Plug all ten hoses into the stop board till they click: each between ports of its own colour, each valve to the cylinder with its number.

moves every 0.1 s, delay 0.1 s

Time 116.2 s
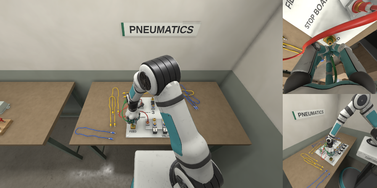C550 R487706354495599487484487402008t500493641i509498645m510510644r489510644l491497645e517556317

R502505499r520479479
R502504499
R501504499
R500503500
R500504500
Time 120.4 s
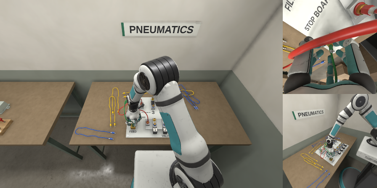C550 R487706355495599487484486402046t500470646i527491646m517524647r481528647l472491646e517557318

R505461517i503499500
R505461520r499501500
R504462519i501500500r500499500
R503463517r501498500
R502469512t500499501r501497500
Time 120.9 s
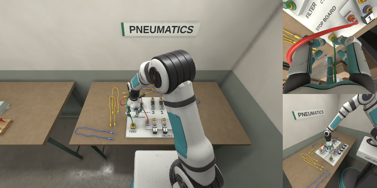C550 R490686365495599487483486402052t500468646i531490647m519527647r478530646l469490646e524548312

R501476509r502498500
R500484505t500498501r502499501
R499489503t500497500
Rr502501501
hold
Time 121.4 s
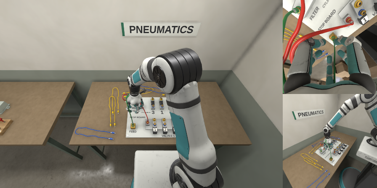C550 R490679367496599487483487402049t500468647i531490647m519527647r480525647l469490646e526546310

Rt500497500
Rr501503500
Rl499500500
hold
Rr500503500
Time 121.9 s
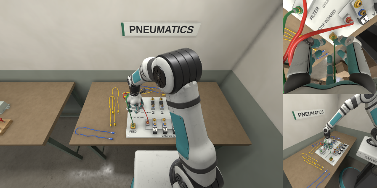C550 R490679367496599487483487402049t500467646i531490647m519527647r482525647l469490646e526546310

Rr500504500
hold
hold
Rr499503500
Rm499499499r500501500
R505494497t500503500i496501500m497496500r502497500l504501500
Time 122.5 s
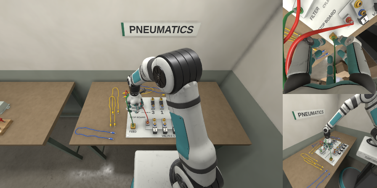C550 R490679368496599487483487402050t500467646i531490647m519527647r481527646l469490646e526546310

R514494492t500504500m497496500r502496500
R526494481500501501500t500505500i495502500m497496500r502496500l504501500
R536495470499503500500t500504500i495502500m497496500r503497500l505502500
R535496459499512499500t500505500i496502500r503498500
R526496450499523497500t500510496i486504494m491488494r510491494l514505494
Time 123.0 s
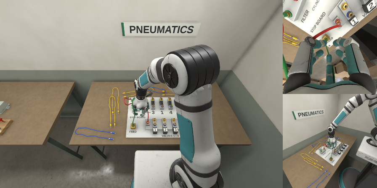C551 R503679358496599488478487403037t500473646i526492647m515521647r482519646l474491647e531541304

R511495446498531496500t500500501i499500500m500499500r503503501l501500500
R497499448498535496500t500501500i498501499m498498499r502500500l502501499
R484502459498535495500t500510495i486505492m491488492r509489493l514504492
R475504469498534495500t500499500i503499501m502503501r499502501l498499501
R469505478499534495500i505498503
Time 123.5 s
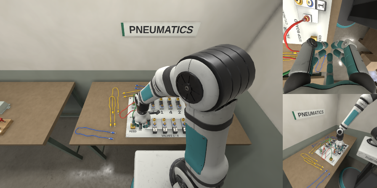C550 R502678333497599489425490434016t500482643i514496642m508512642r491513642l485495642e534533290

R467505486499535495500t500493504
R465505493499535496500l495499503
R464505498499536496500
R463507503499537495500
R463509507500538495500
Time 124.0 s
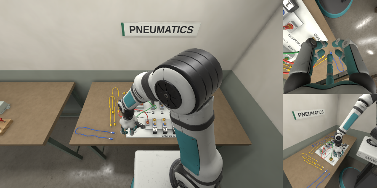C550 R482682328499599489400499496032t500476647i523493647m514520646r486519646l477493647e524536291

R465512514500539495500
R467514520500540495500
R470517528501541495500
R475519534501542495500
R479521540501541495500
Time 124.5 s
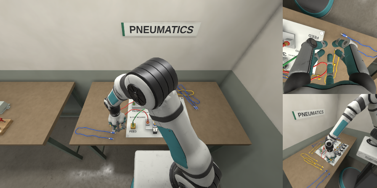C550 R463690339502599489425509566033t500476647i523493647m514520646r486520646l477493647e510547300

R481523545501538495500
R482523545501532496500
R483521542501524497500
R487516532501514498500
R492510521
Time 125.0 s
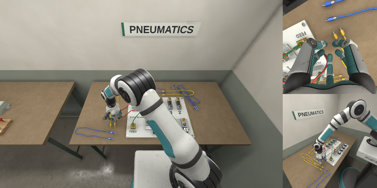C550 R453703363504599487477513596033t500476647i523493647m514520646r486520646l477493647e501567315

R497504510
R500501503501500501500
hold
hold
hold
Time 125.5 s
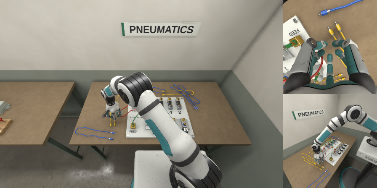C550 R451705367504599488479512597033t500476647i523493647m514520646r486520646l477493647e499573319

hold
hold
R501498499
hold
R501498499
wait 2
R500506494
R498514490500501500500
